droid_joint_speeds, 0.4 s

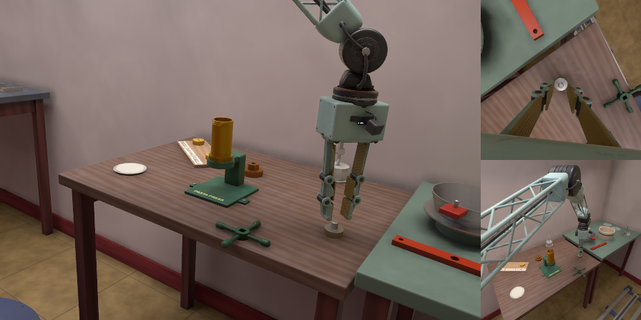R joints 69 70 63 0 48 67, 387 -937 827, 0 0 -100, -69 72 0, 37. Torso joints 238. Camera -471 -1132 1198, 84 44 -31, 48 -87 7

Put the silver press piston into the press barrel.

[0.00, 0.04, -0.01, 0.00, -0.03, 0.00, 0.79, 0.000]
